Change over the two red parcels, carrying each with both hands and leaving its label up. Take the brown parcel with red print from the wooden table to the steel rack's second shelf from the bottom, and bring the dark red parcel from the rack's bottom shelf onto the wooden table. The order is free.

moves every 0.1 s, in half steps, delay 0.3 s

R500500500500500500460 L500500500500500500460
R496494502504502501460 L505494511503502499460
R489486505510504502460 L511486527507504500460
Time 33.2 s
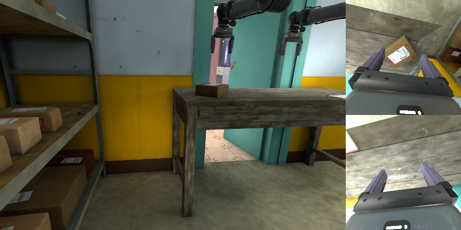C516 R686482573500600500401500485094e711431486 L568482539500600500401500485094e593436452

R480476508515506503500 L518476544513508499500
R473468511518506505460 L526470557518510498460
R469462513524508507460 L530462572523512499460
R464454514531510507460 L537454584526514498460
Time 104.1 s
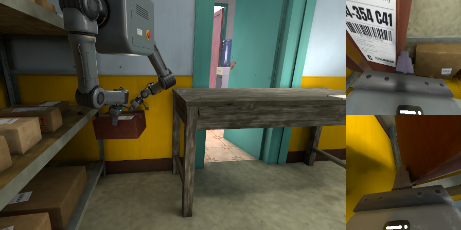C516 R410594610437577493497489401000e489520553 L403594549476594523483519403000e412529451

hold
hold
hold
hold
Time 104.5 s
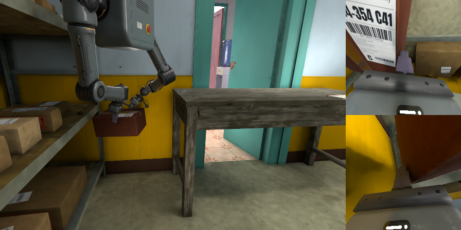C516 R410591609437577493497489401000e488516553 L404591549475594522483519403000e413526452

R491490474 L504480529
R491484474e500490502 L504474529e502488509
R491476474e497480504 L504466529e502478509
R489468473e497472504 L504458529e504470509
R489462473e500468502 L504452529e504466511
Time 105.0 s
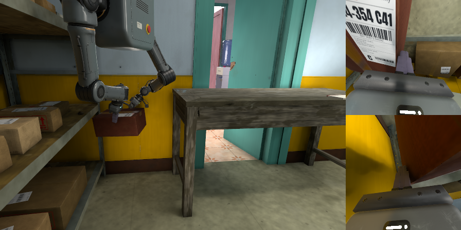C516 R410591609437577493497489401000e489516553 L404591549476594522483519403000e413525452

R491456474e500462502 L504446529e502460511
R491450474e502458502 L504438529e500458510
R490442471e502458502 L504432529e498456510
R489446473e502458502 L504436529e498458510
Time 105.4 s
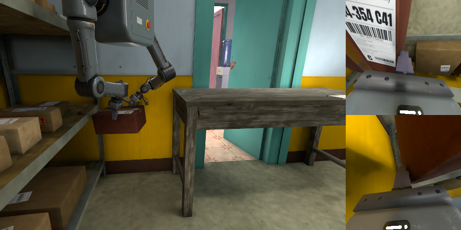C516 R410584609437577493497489401000e489509553 L403584549475594522483519403000e413518451

R492452472e502460502 L504440529e500458510
R492454472e500460502 L506444528e502458511
R492454472e499460504 L506444528e504458511
R491456474e497460504 L506446530e506458509
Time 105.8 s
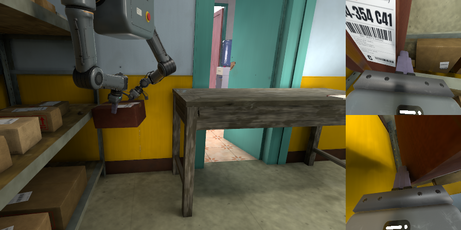C516 R410574610437577493497489401000e489499553 L403574549476594522483519403000e412509452

R491456474e497460504 L504444529e504458511
R489452473e499460504 L504442529e502458511
R489454473e499460504 L504444529e502458509
R492454472e500460502 L506444528e502458509
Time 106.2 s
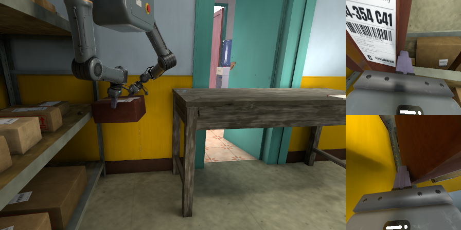C516 R410566609437577493497489401000e489492553 L403566549476594522483519403000e412502451

R492454472e500460502 L506444528e504458509
R491454474e499460504 L506444530e504458511
R491458474e499460504 L504446529e504458511
R489454473e499460504 L504444529e502458511
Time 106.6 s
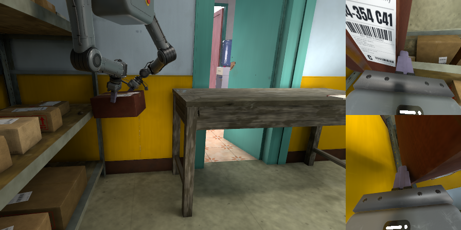C516 R410555609437577493497489401000e489481553 L403556549475594522483519403000e412491451

R490454471e500460502 L506444528e504458509
R492456472e500460502 L506446528e504458509
R492454472e499460504 L506444530e504458511
R491454474e499460504 L504444529e504458511
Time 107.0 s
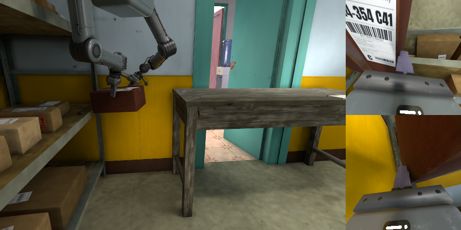C516 R410546610437577493497489401000e489472553 L403547549475594522483519403000e412482452

R491452474e499460504 L504442529e502458511
R490454471e497460504 L506444528e504458511
R490456471e497460504 L506444528e504458511
R492456472e499460504 L504446529e504458511
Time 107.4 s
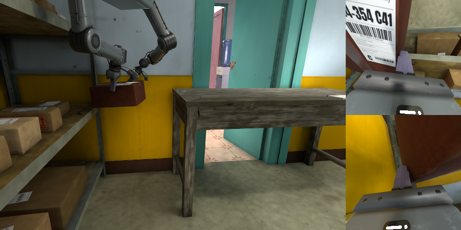C516 R410538610437577493497489401000e489463553 L403538549476594522483519403000e412473451

R491454474e499460504 L504444529e502458511
R491452474e499460504 L504442529e502458509
R491452474e499460504 L506442528e502458511
R491454474e499460504 L506444530e504458511
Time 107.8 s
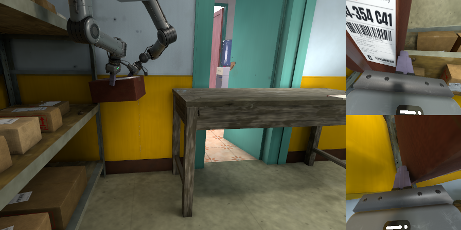C516 R410529609437577493497489401000e489454553 L403529549476594522483519403000e412464451

R491456474e500460502 L504444529e504458511
R490456471e500460502 L504446529e504458509
R490456471e500460502 L505446527e504458509
R492458472e497460504 L506448528e504458509
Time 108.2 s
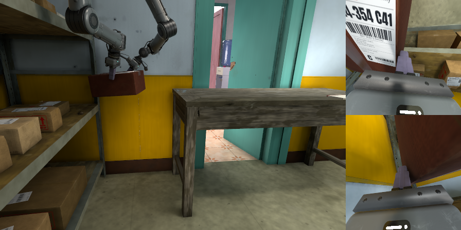C516 R410520610437577493497489401000e489445553 L403520549476594522483519403000e412455452

R492464472e495462503 L506452530e508458510
R491470474e495468503 L506460530e508464510
R489480473e497480504 L504468529e504478509
R490488471 L505476527e502490511
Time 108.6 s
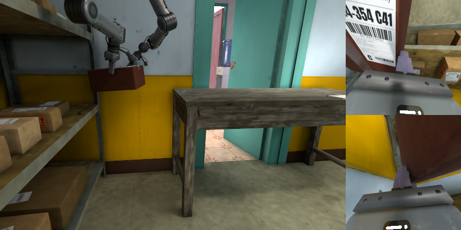C516 R410511609437577493497489401000e489436553 L403511549476594522483519403000e413446451

hold
hold
hold
B498500500
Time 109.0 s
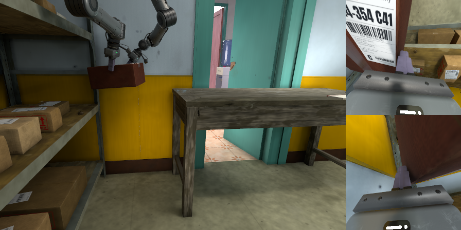C516 R410509609437577493497489401000e488434553 L403509549475594522483518403000e413443452

B493499500
B486498500
R495494473 B479497500
B472496500
B466494500
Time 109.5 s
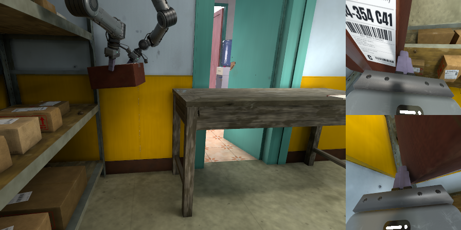C516 R412509609437577493497489401000e491434553 L405509549475594522483518403000e416443451

B460493500
L508484530 B454493500
B449493500
B445492500
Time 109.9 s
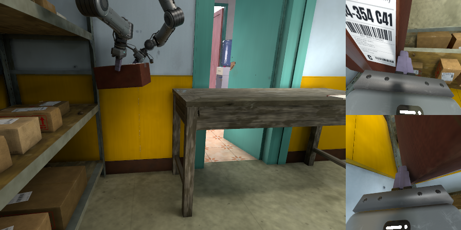C516 R425509608437577493497489401000e506434551 L418509548475594522483518403000e430443450

B440491500
B437490500
B434490500
B432490500
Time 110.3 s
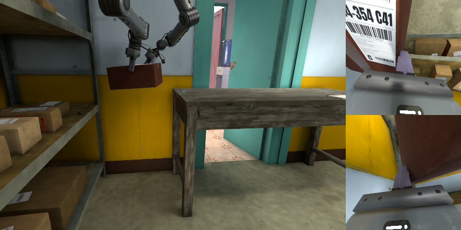C516 R448509605437577493497489401000e530434548 L441509545475594522483518403000e455443447

B431490500
B430489500
B430489500
B430490500
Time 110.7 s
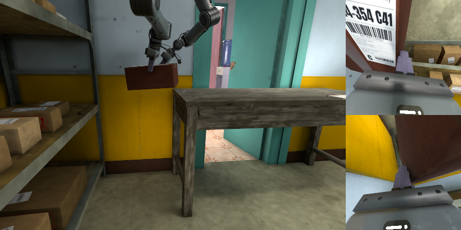C516 R478509602437577493497489401000e560434545 L471509542475594522483518403000e485443444

B432490500
B434490500
B436490500
B439491500
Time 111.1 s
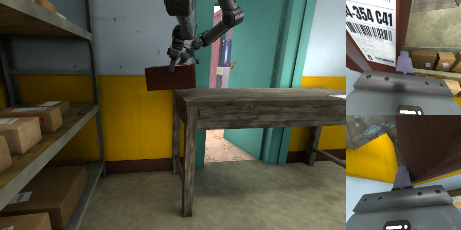C516 R510509599437577493497489401000e591434542 L503509539476594522483518403000e516443440

B443492500
B448492500
B453493500
B458494500
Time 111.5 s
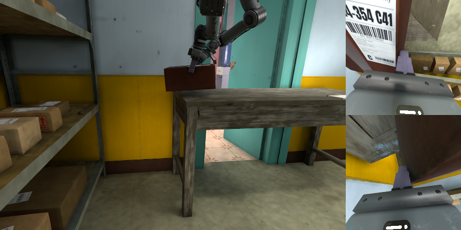C516 R538509596437577493497489401000e619434539 L531509536476594522483518403000e543443437

B464494500
B471495500
B477496500
B483498500
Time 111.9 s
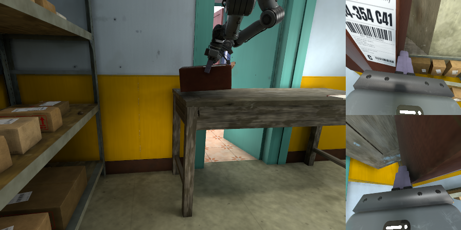C516 R558509594437577493497489401000e638434537 L551509533476594522483518403000e562443436

B490499500
hold
hold
hold
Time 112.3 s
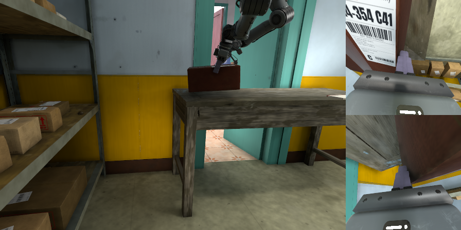C516 R568509593437577493497489401000e646434536 L561509533476594522483518403000e570443435

hold
hold
hold
hold
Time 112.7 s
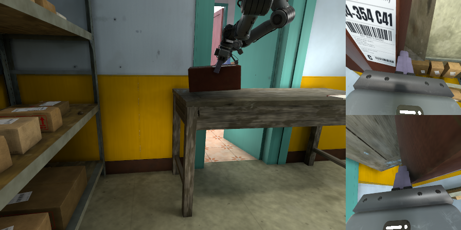C516 R567509593437577493497489401000e646434536 L560509533475594522483519403000e570443435

R491502474e499508504 L506490530e504506511
R491516474e499522504 L506506530e504520511
R490530471e499536504 L505522527e502534509
R490540471e497542504 L505530527e504540509
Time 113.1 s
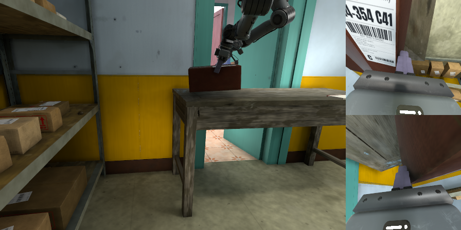C516 R568509593437577493497489401000e646434536 L561509533475594522483518403000e570443435

R490542471e497542504 L505530527e506540509
R491532474e500540502 L506522530e502538511
R489518473e502532502 L502510529e498530510
hold
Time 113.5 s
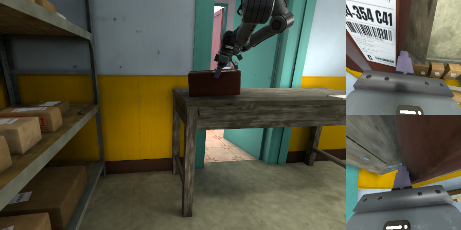C516 R568518593437577493497489401000e645443536 L561518532476594522483518403000e571452435

hold
hold
hold
R490500478 L498502510
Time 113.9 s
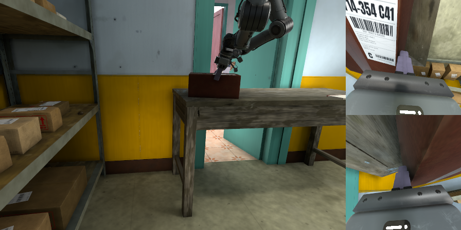C516 R568521593437577493498489401000e646446537 L561519534475594523483519403000e569455435

R492500490 L498500498
R497500514 L497494475
R503496537 L494486458
R509470545 L486464458
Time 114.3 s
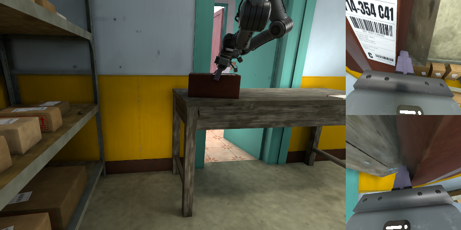C516 R568521593436577491499487401000e646447538 L561519533475594524482520404000e569456434

R514442540500500502540e536476544 L481438474500500500540
R514430530500500500540e556460546 L477426485500500500540
R512428521498500500540e558456545 L477428491500500500540
R507438516500500502540e547460538 L479438492498500500540
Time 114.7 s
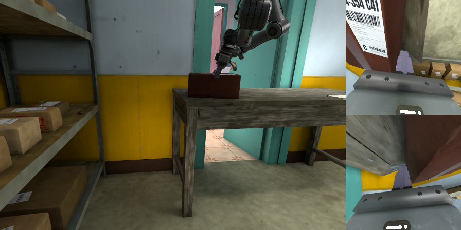C516 R569515601435576489500485401000e649444548 L558511525475593526481521404000e562456426

R506450511500498502540 L485450493498500500540
R506460509500500500540 L489460496500500500540
R504466509500500500540 L489468496500500500540
R503482505500500500540 L493480496500500500540
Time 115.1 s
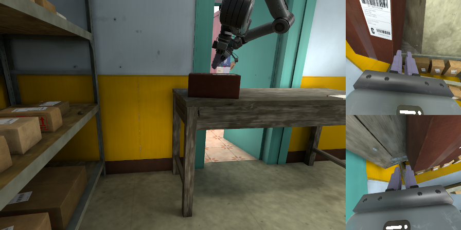C516 R571501605436576488500484401031e659436556 L554497523476594526481521404028e548453427

R502494500500500500535 L498494500500500500538
hold
R500500500
hold
